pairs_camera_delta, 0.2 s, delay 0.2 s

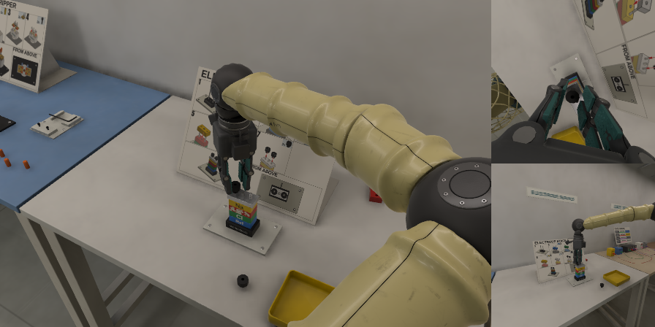R -23 35 880, -1 77 64, 95 -20 25, 29. Base. Camera 744, 1 -77 -64

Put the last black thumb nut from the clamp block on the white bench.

position x=+0 y=+6 z=+5 rotation rx=-0.1 ry=+35.0 rz=+29.2 grip=-29 | base forward=+0 left=+0 turn_left=+0.0
